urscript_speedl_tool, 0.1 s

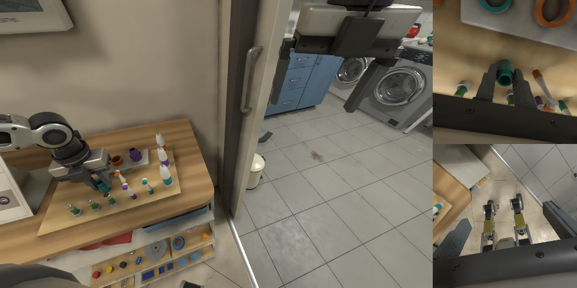R 162 134 245, 0 100 0, 98 0 -22, 110. L -341 417 255, 0 100 0, 94 0 33, 25. Base. Camera 1303, 0 70 71, 100 0 0

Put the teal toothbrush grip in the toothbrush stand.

speedl(in_tool([0.000, 0.000, 0.000, 0.00, 0.00, 0.00]), a=5) # right
rq_move(0) # right
speedl(in_tool([0.016, -0.010, -0.086, 0.00, 0.00, 0.00]), a=5) # left
rq_move(255) # left
set_base([0.000, 0.000, 0.00])
